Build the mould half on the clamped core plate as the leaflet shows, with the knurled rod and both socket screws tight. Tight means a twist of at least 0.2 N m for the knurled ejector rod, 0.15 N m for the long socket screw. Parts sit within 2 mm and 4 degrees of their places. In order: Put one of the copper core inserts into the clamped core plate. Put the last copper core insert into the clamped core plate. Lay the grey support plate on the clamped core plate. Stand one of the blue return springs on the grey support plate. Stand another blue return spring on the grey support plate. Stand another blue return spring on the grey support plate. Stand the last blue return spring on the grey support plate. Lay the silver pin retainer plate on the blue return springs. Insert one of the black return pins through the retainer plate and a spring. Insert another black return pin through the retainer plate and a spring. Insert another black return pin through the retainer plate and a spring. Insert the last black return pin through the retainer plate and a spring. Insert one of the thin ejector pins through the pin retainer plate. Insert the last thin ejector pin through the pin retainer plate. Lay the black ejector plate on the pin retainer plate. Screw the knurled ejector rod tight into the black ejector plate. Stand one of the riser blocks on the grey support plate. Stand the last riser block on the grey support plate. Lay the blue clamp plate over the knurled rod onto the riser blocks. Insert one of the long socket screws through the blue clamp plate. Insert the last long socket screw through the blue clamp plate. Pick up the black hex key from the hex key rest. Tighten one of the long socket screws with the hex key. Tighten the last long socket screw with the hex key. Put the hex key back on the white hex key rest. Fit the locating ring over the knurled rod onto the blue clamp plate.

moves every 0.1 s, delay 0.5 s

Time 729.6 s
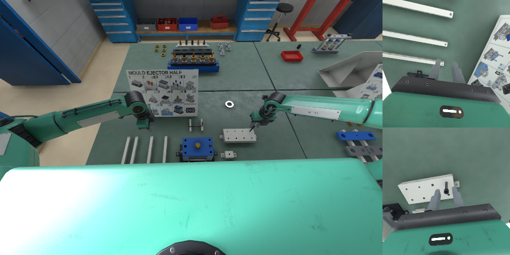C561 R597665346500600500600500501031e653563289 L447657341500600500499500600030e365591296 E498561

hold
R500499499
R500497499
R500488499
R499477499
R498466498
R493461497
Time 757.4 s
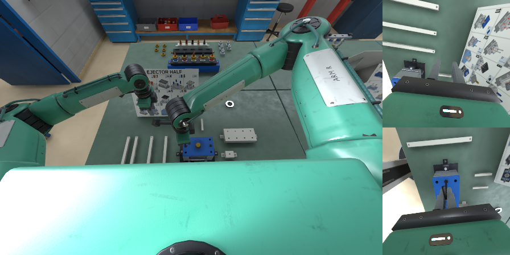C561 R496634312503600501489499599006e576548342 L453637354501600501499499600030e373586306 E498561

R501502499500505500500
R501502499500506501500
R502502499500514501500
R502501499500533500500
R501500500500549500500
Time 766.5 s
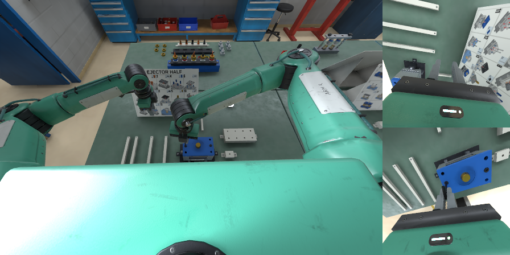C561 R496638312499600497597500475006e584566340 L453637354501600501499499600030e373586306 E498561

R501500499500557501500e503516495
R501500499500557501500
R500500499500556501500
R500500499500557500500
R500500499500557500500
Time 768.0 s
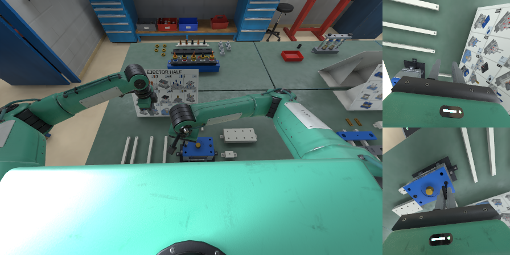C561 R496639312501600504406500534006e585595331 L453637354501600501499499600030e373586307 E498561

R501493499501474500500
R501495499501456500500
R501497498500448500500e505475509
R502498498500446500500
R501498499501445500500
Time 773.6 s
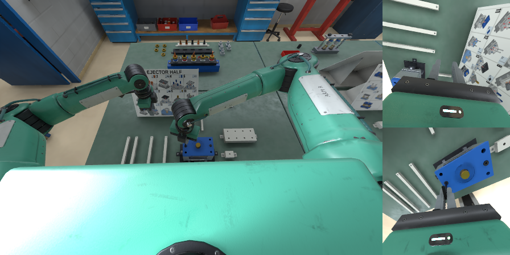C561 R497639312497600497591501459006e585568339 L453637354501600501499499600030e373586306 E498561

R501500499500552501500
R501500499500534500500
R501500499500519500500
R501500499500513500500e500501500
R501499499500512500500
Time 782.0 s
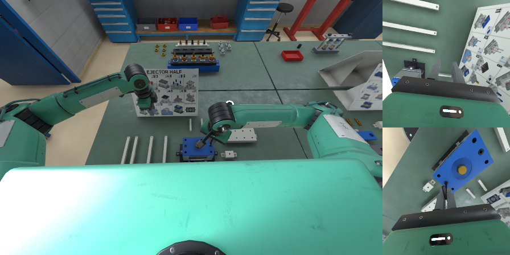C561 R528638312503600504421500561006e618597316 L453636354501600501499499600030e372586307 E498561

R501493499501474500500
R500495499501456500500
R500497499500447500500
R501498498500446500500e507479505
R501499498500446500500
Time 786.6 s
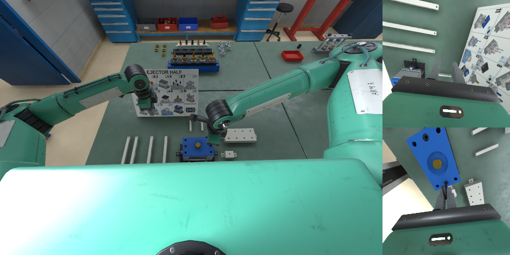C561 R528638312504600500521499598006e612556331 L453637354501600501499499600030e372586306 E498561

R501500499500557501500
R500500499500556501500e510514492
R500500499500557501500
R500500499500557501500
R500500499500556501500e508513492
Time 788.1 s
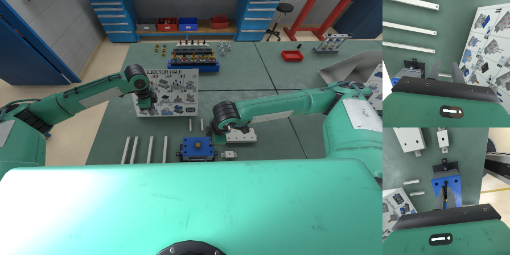C561 R528638312495600502490501400006e622579321 L453637354501600501499499600030e372586307 E498561

R499500500500556500500
R500500500500557501500
R500500500501557501500e494517494
R500500500501556500500e494504502
R500500500501539500500
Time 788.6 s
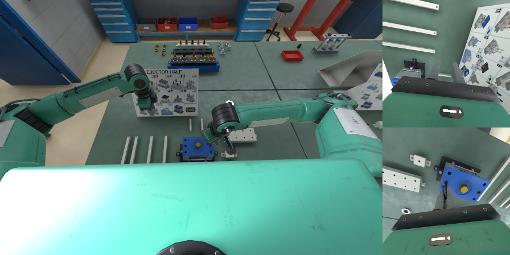C561 R528638312498600506408501461006e621588318 L453636354501600501499499600030e373586307 E498561

R500500500501516500500
hold
hold
R501497499501498500500
R501494499501493500500
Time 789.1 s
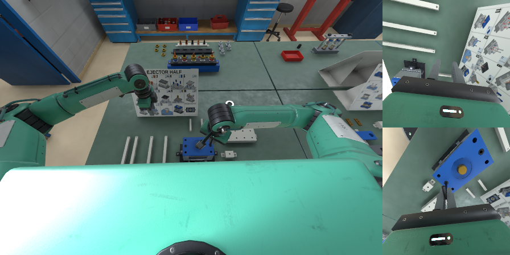C561 R528639312503600505420500560006e617597316 L453637354501600501499499600030e372586307 E498561

R501493499500474500500e503483507
R500495499500455499500
R500496499500447499500
R500498498500446500500
R501499498500446500500
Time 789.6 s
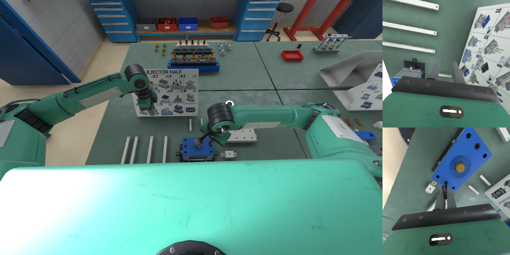C561 R528638312503600505423499564006e617598316 L453637354501600501499499600030e373586307 E498561

R501498499500446500500e507479503
R501498499500445499500
R501499499500445499500
R500499499500446500500
R500498499500446500500e503481504
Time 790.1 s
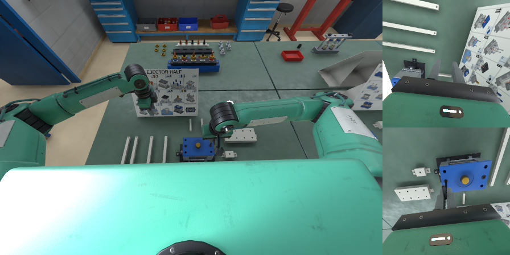C561 R528636312500600507402501482006e619588319 L453636354501600501499499600030e373586306 E498561

R501498499500445499500
R501499499500445499500
R500499499500446500500
R500499499500446500500
R500498499500446499500e495484507
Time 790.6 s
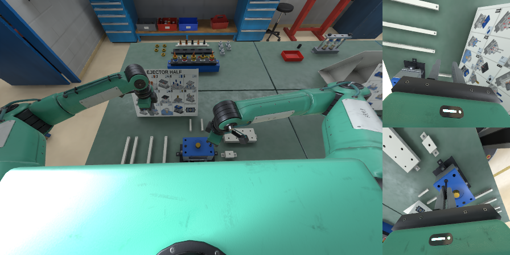C561 R528636312495600504465502406006e622579321 L453637354501600501499499600030e372586306 E498561

R500498500500445499500
R499499499500446499500
R500499499500446500500e492487506
R500498499500446500500
R500498499501446500500
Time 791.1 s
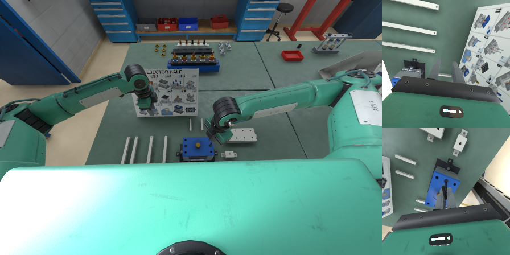C561 R528636312496600499563501422006e622571323 L453636354501600501499499600030e372586306 E498561

R500499498501446499500
R500499498500445499500e490486507
R500499499500445499500
R500499499500446499500
R500498499500446499500
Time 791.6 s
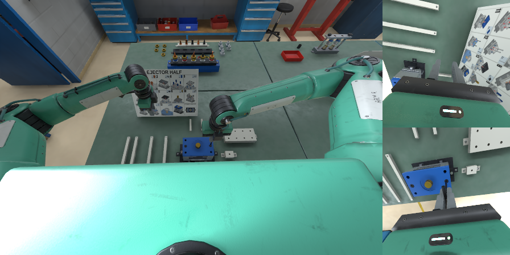C561 R527635312501600497597500525006e617562328 L453637354501600501499499600030e372586306 E498561

R501498498500449500500e494487504
R501499498501469500500
R501500499501489500500
R500499499
hold
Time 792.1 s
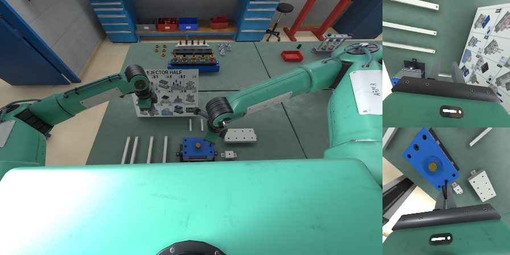C561 R527636312505600499538499593006e613557330 L453637354501600501499499600030e373586306 E498561

hold
R500500499500501500500
R500502499499504500500
R500504499499508500500
R500504499500508500500
R501504499500504500500
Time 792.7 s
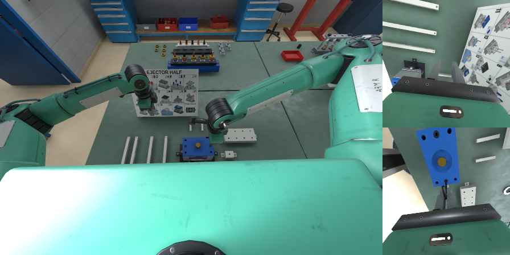C561 R527635312505600502500498600006e611553331 L453637354501600501499499600030e372586306 E498561

R501504499500503500500
R500503499500504500500
R500503499500505500500
R500502499500507500500
R500501499500523500500
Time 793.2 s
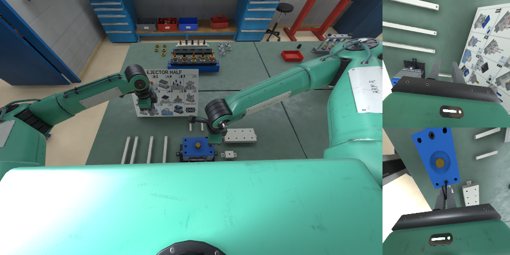C561 R527637312505600500510499600006e611555331 L453637354501600501499499600030e372586306 E498561

R500500499500542501500
R501500499500553501500e509511494
R501500499500556501500
R500500499500557500500
R500500499500557500500
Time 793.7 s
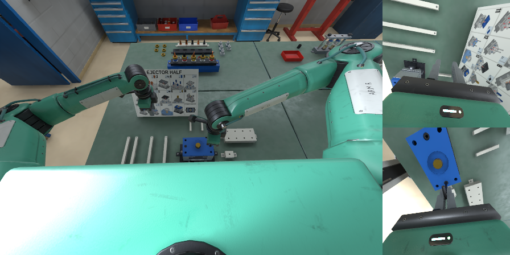C561 R527639312506600500523499597006e611557331 L453637354501600501499499600030e372586306 E498561

R500500499500557501500
R501500498500557501500
R500500498500557501500e509513491
R500500498500556501500
R500500499499556501500
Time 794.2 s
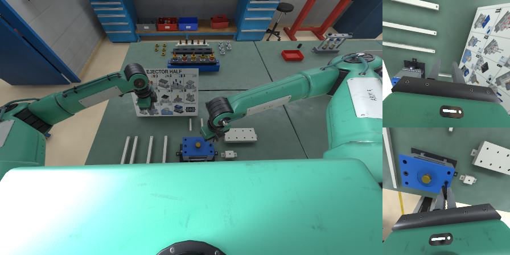C561 R527638312502600496595499532006e615562328 L453636354501600501500499600030e372586306 E498561

R500500499499556501500
R500500498500557500500e504514494
R500500498500557500500
R499500499500557501500
R499500499500557501500e500516495
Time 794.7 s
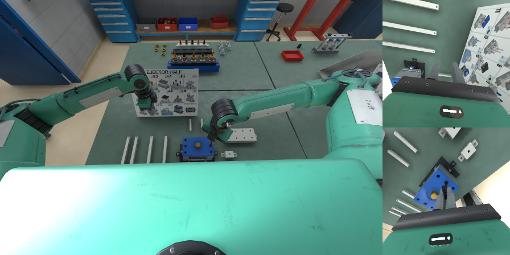C561 R528639312496600498573501432006e620571324 L453637354501600501499499600030e372586306 E498561

R499500499500557501500
R499500499500556501500
R499500499500556501500
R499500499500557501500e495518495
R499500499500557501500
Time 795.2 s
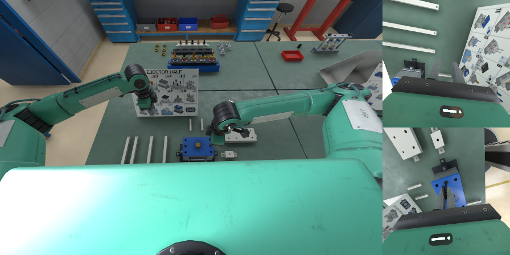C561 R528639312495600503464501407006e622581320 L453636354501600501499499600030e372586307 E498561

R499500499500556501500
R499500499500557501500e493520494
R500500499500556501500e494510498
R500500499500539501500e497497503
R500500499500517500500
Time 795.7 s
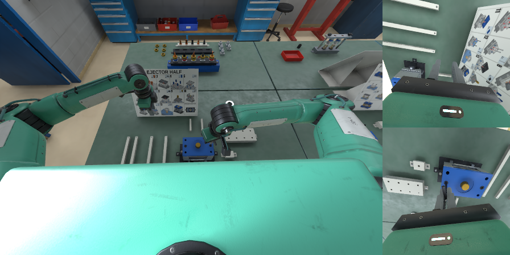C561 R528639312499600506403501477006e620590318 L453637354501600501499499600030e372586307 E498561

hold
hold
R500496499500498500500
R500493499500493500500
R500493499500474500500
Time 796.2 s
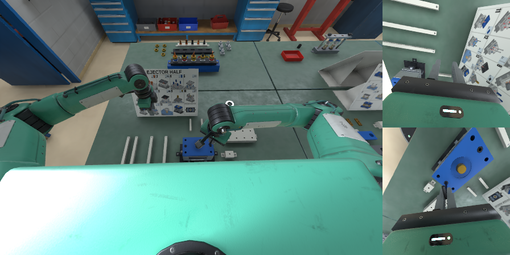C561 R528639312503600505420500560006e617596316 L453637354501600501499499600030e372586307 E498561

R500495499500455500500
R501497499500447500500
R501498499500446500500e508478505
R501498499500446500500
R501498499500446501500
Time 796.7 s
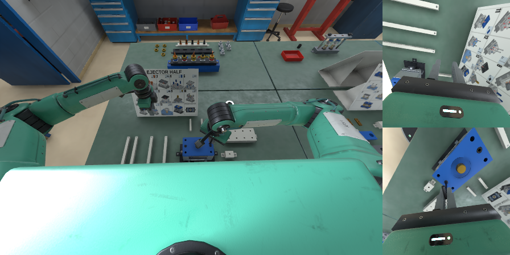C561 R527637312503600505411500546006e617593318 L453637354501600501499499600030e372586306 E498561

R500499499500445501500
R500499498501445500500e504481504
R501499499501446500500
R501498500500446500500
R500498499500446499500
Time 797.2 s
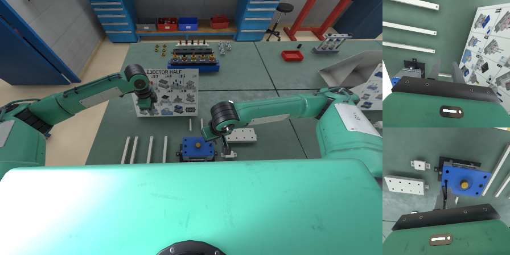C561 R528636312498600506409501458006e620585320 L453637354501600501499499600030e372586306 E498561

R500499499500446500500e498483505
R500499499500445500500
R500498499501445500500
R500498499501446500500
R500499499500445499500
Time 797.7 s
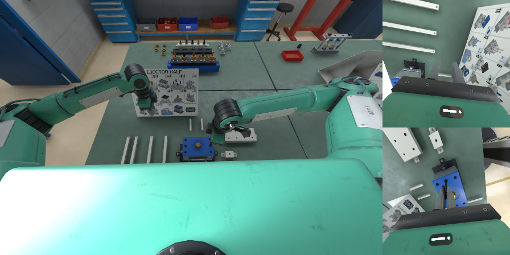C561 R528636312494600502490501400006e623575321 L453636354501600501499499600030e372586306 E498561

R500499499500445499500e492486508
R500499499500446500500
R500498499500446500500
R500498498500446499500e491487508
R500498499500446500500
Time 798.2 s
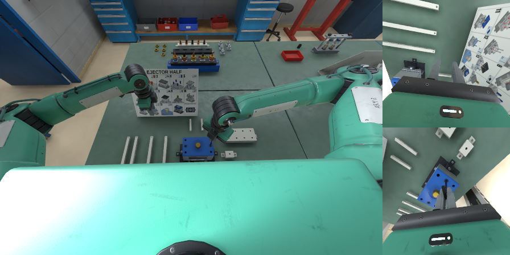C561 R528636312497600497581501441006e621568324 L453637354501600501499499600030e372586306 E498561

R500499499500445500500e492487506
R500499499501445500500
R500499499501446500500
R500499498500446500500e491486505
R501499498500449499500
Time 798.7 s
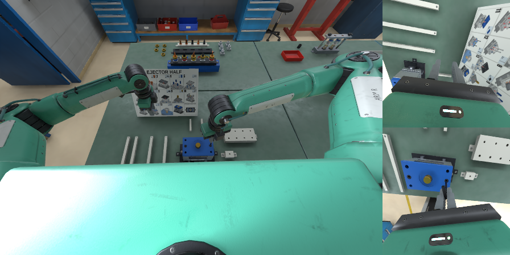C561 R527635312502600496592500539006e616561328 L453637354501600501499499600030e372586306 E498561

R501499499501469499500
R500499499500489500500
hold
hold
hold
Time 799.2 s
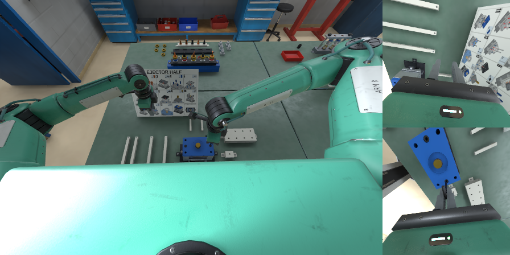C561 R527635312505600500513500599006e611554331 L453637354501600501499499600030e372586306 E498561

R501501499500504501500
R501504499500507501500
R501505499501506500500
R501504499501504500500
R500504499500503500500
